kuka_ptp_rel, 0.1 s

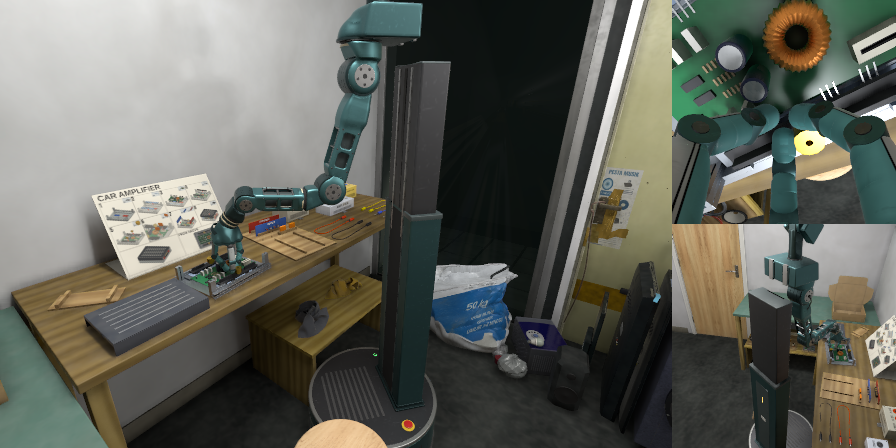R joints -4 10 85 -14 -57 -157, 503 5 888, 0 0 -100, -96 26 0, 9, tips 0 -13 152, 12 7 153, -10 6 152. Torso joints 827. Base. Camera 389 1072 1422, -20 -91 -35, -98 22 0

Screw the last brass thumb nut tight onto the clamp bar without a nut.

PTP_REL {A1 -1.39, A2 1.06, A3 -1.59, A4 -5.35, A5 -3.83, A6 10.82}
GRIP(10.5)
SET_index({index_x -1.4, index_y -0.2, index_z -0.2})
